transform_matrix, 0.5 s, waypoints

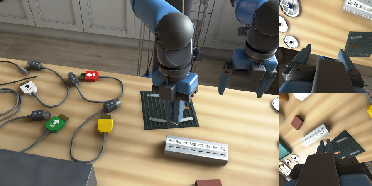R 640 -21 96, 19 13 -97, -45 -87 -20, 10. L 534 161 100, 0 0 -100, 0 -100 0, 94. Camera 1044 -91 609, -68 -4 -74, -8 100 3
right matrix: 0.871 -0.450 0.195 0.640 -0.477 -0.870 0.125 -0.021 0.113 -0.202 -0.973 0.096; gripper: 0.010
left matrix: 1.000 0.000 0.000 0.534 0.000 -1.000 0.000 0.161 0.000 0.000 -1.000 0.100; gripper: 0.094

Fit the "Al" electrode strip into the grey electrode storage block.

right matrix: 0.860 -0.259 0.440 0.665 -0.288 -0.958 0.001 0.002 0.421 -0.127 -0.898 0.090; gripper: 0.009
